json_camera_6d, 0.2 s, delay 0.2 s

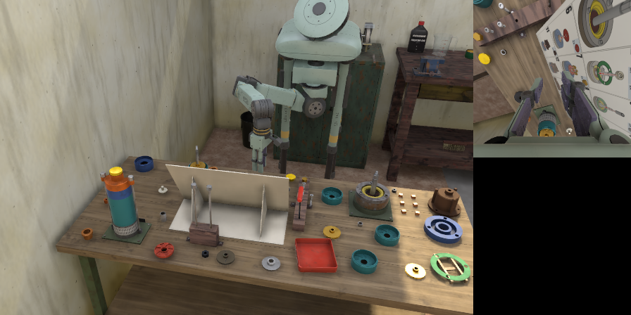R 95 29 1650, 1 85 53, -53 46 -72, 34. Base. Camera 1142, 0 -85 -53
{"arm": {"position": [0.095, 0.029, 1.650], "rotation": [0.850, 0.274, -0.449, -0.526, 0.457, -0.717], "gripper": 0.034}, "base": [0.000, 0.000, 0.000]}

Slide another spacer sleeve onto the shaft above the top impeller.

{"arm": {"position": [0.095, 0.028, 1.650], "rotation": [0.850, 0.273, -0.450, -0.526, 0.457, -0.717], "gripper": 0.034}, "base": [0.019, 0.072, 0.002]}
